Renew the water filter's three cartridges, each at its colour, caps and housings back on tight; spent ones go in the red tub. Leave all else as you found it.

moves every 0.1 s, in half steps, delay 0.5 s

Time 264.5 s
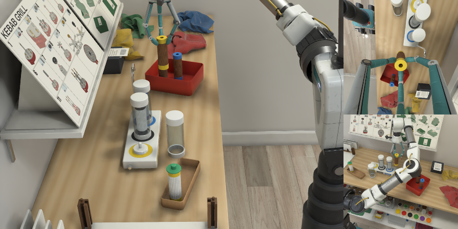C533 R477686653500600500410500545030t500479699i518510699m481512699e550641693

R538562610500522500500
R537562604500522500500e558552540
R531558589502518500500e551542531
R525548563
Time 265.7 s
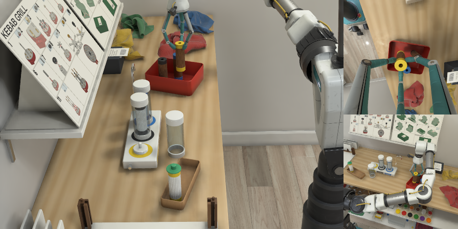C533 R491714698500600500427500568030t500479699i518510699m481512699e576663716

R504560497
R502578498
R502580498
R502570498
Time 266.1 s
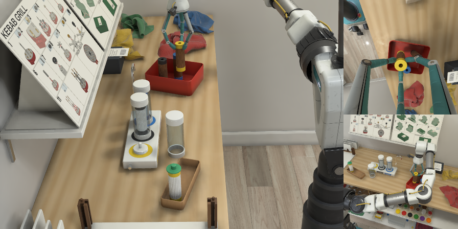C533 R491714699500600500427500568030t500479699i518510699m481512699e576663716

R501550496
R504532497
R502516498
hold
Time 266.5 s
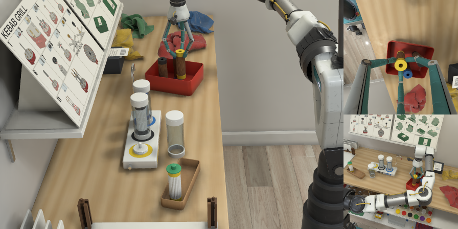C533 R491724698500600500427500568030t500479699i518510699m481512699e577666718

hold
hold
Rt500506498i490494497m510494496
Rt500502499i497498499m503498499
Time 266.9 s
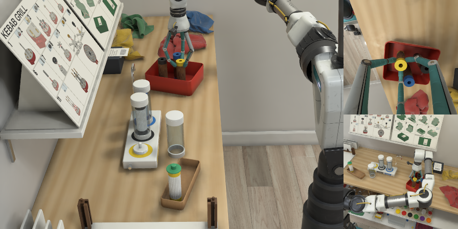C533 R491733698500600500427500568030t500479699i518510699m481512699e577670719

Rt500499500i501500500m499500500
Ri501501500m499501500
Rt500499500i501501500m499501500
Rt500498500i502501500m498501500
Rt500494500i505503500m496503500
Rt500492500i507504500m494503500
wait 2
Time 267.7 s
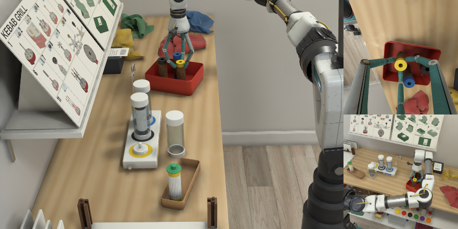C533 R491734698500600500427500568034t500477699i520511699m479513699e578670719

hold
hold
R504494497
R504486497
R504474497e500490498
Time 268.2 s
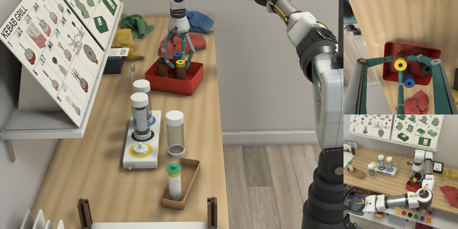C533 R491734699500600500427500568049t500469699i527515699m473516699e578670719

R502464498e497484496
R501456492
R500444472
R499434448500498500500
R498436413500496500500
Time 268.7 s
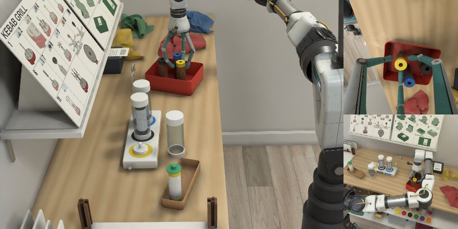C533 R491733699500600500427500568051t500468699i527516699m472516699e578670719

R496446387500496500500
R496460369500496500500e456466476
R495470363500496500500e452466473
R494478361500496500500e449460467
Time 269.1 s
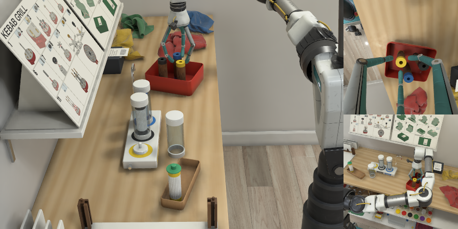C533 R491725697500600500427500568051t500468699i527516699m472516699e577667718

R494482361
R496486361498496500500
R496488361498496500500
R496490361498496500500e438466450
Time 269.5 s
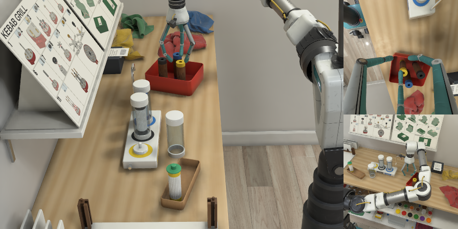C533 R490717678500600500425500567051t500468699i527516699m472516699e571662715

R494494361498496500500
R494494361498496500500
R496496361498496500500
R494496361500496500500e433472429
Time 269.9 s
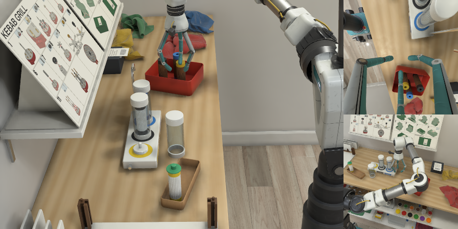C533 R489714655500600501424499565051t500468699i527516699m472516699e562655708

R496498361500496500500e432474421
R494498359e436474416
R496498359498496500500e437480412
R494498361e441484409
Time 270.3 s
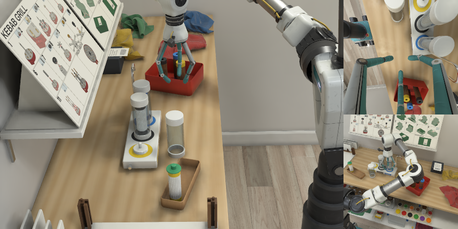C533 R489714632500600500423500563051t500468699i527516699m472516699e551649698

R494500361498496500500e444486405
R494500361498496500500e447488398
R494500361
R496502361498496502500
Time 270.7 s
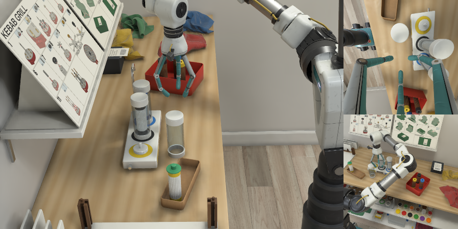C533 R488714609500600501421500562051t500468699i527516699m472516699e539643684

R496504361498496502500
R496506361500496502500e463502382
R496506361500496500500e471502379
R494508361500496500500
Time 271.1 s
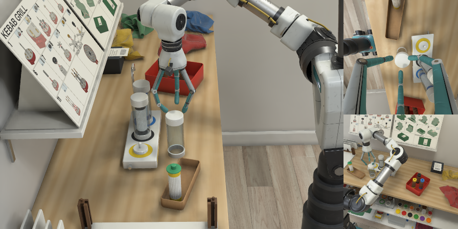C533 R487714586501600500420500560051t500468699i527516699m472516699e529640667

R495512363498496502500
R496518373498496502500
R497522391498496502500
R499522425
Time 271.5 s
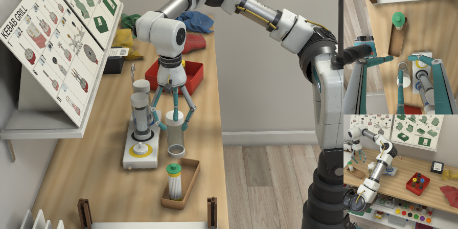C533 R486715563500600501419500558051t500468699i527516699m472516699e522639647

R500518456
R501512482
hold
hold
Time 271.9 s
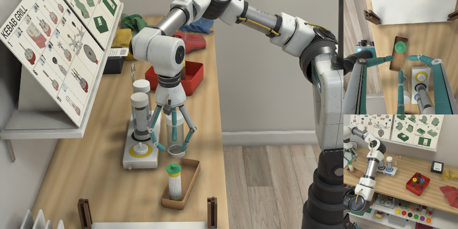C533 R485717541500600501417500556051t500468699i527516699m472516699e519641626

hold
hold
R502512498
R501528496
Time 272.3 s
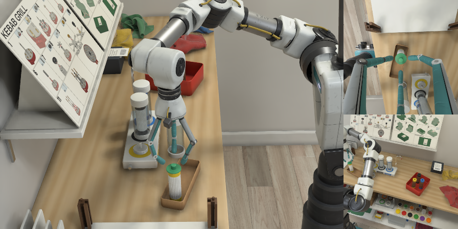C533 R485720533500600500417500555051t500468699i527516699m472516699e518644617

R500550498
R500564498
R502562498e488528500
R504548497e492520497
R504526497
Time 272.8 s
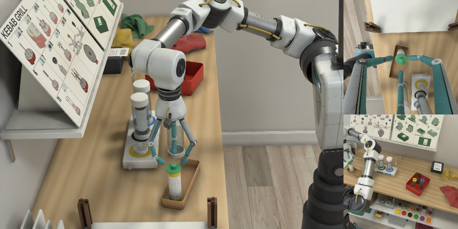C533 R485721533500600500417500555051t500468699i527516699m472516699e518644617

hold
R502502498
hold
hold
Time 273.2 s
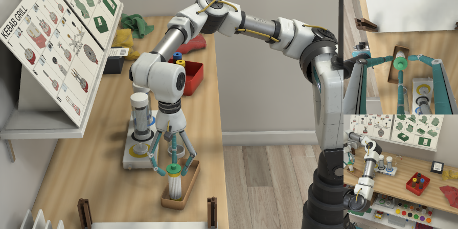C533 R485731533500600500417500555051t500468699i527516699m472516699e516649617

Rt500504500i496498500m504498500
Rt500510500i491495500m509495500
Rt500511500i491495500m509495500
Rt500502500i496498499m504497499
Rt500505498i492495497m509494497
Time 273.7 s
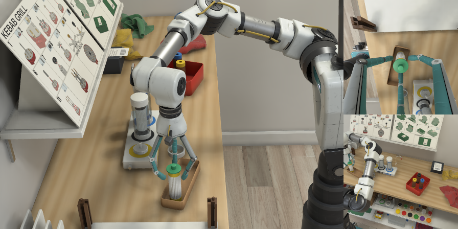C533 R485734533500600500417500555051t500468699i527516699m472516699e515650617

Rt500508497i489494496m512493496
R502490498t500509498i490495498
R502474498
R502458498i490494497
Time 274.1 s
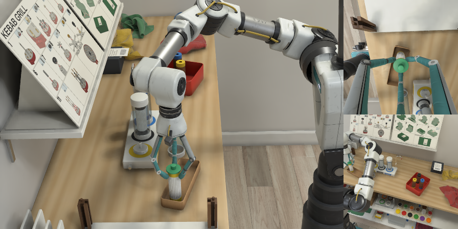C533 R485734533500600500417500555033t500478699i520511699m480512700e515650617

R502446500
R500440502500504500500i489493496
R497436508500514500500t500509498i488493496m512492496
R488434528500522500500
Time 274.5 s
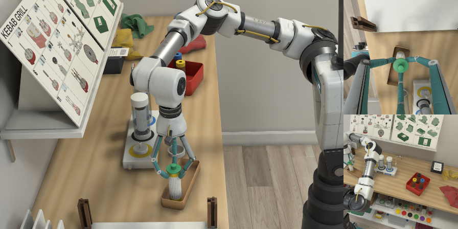C533 R485733533500600500417500555031t500478698i519511699m481511699e515650617

R473432554500526500500
R459436581502526500500
R449446598502528500500e509482563
R445458609502528500500e508488568
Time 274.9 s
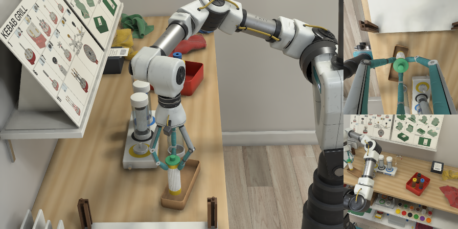C533 R485725533500600500417500556030t500478699i518510699m481511699e517647617

R443468611500528500500e510488569
R443476613500528500500e508496568
R443482611500528500500
R443486611502528500500
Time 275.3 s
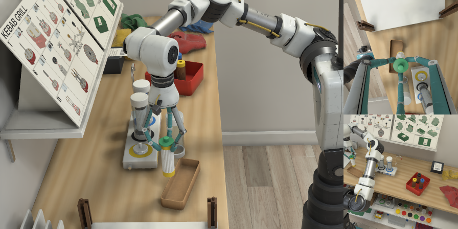C533 R480714543500600500426500568030t500479699i518510699m481511699e518642622

R443494611502528500500
R450508600502522500500
R460526576
R476536548
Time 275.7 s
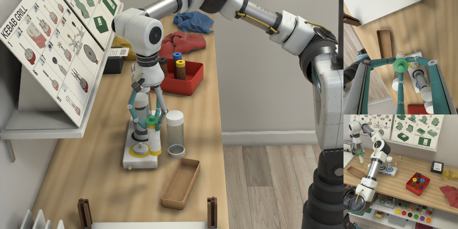C533 R469709562500600500439500579030t500479699i518510699m481511699e520640634

R489530522
R497518507
hold
hold
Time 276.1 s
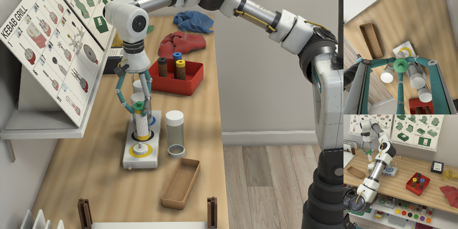C533 R459709580500600500451500587030t500479699i518510699m481511699e520641644

hold
hold
hold
R501506496
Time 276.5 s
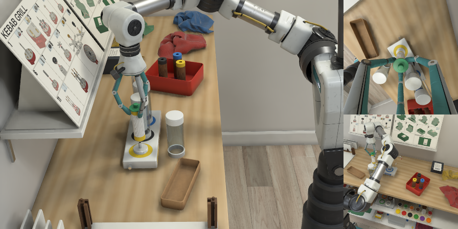C533 R457714585500600500452500588030t500479699i518510699m481511699e520644648

R499514494
R499520494
R499520496
R502520498
R504522497
R504526499
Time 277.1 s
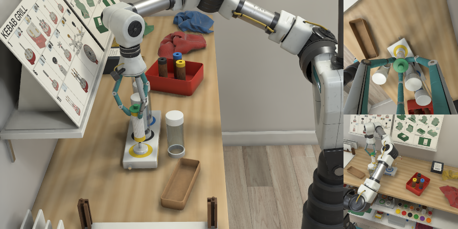C533 R457715584500600500452500588030t500479699i518510699m481511699e520645648

R504526499e499508506
hold
R504506497
hold
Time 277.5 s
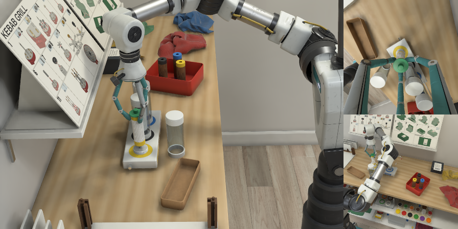C533 R456719584500600500452500588030t500479699i518510699m481511699e519646648

Ri489492496
hold
hold
Rt500505499i494496499m506496499
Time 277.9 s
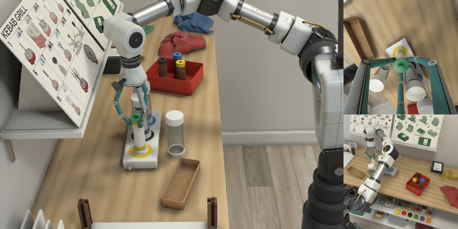C533 R457723584500600500452500588030t500479699i518510699m481511699e518647649

Rt500501500i500501500m500500501
R502498498t500499500i501501500m499500500
Rt500498500i501501500m499500500
Rt500498500i502500500m499501499
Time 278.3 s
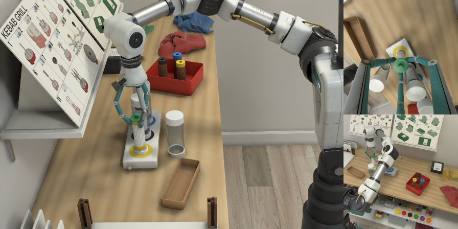C533 R457723584500600500452500588030t500478699i518510699m481511699e518647649

Rt500497500i502501500m498501500
Rt500491500i508504500m493504500
Rt500486500i512507500m488507500
Ri511506500
hold
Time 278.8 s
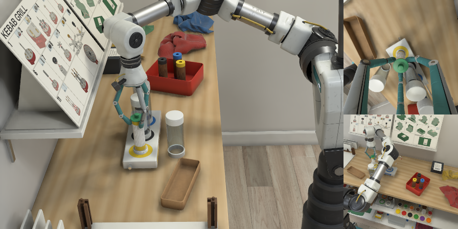C533 R457723584500600500452500588034t500476699i520512699m479512699e518647649

hold
Rt500499501
hold
hold
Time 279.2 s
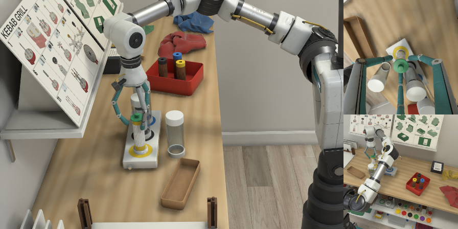C533 R457723584500600500452500588058t500464699i530517699m469517699e518647649

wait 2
R502488498
R502474498
R502446498
R504416497
R514396500500492500500
R535392503500476500500
R562420509500462500500
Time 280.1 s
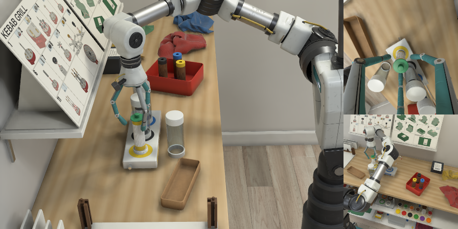C533 R457723584500600500452500588065t500461700i534519699m466519699e518647649

R587466516500454500500e535476562
R604514522500452500500e536490580
R608548523500450500500
R598558518500450500500
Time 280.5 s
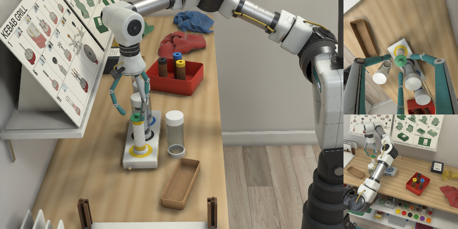C533 R457711584500600500451500587065t500461700i534519699m466519699e520643647

R583558514500450498500
R560546508500460498500
R537530503500476498500
R518516501
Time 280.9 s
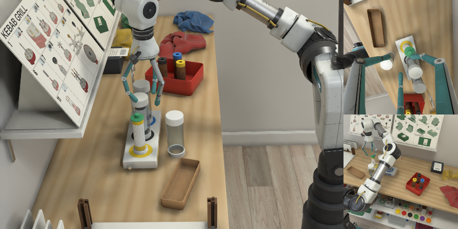C533 R469703587500600500432500573065t500461700i534519699m466519699e526638656

hold
hold
hold
hold
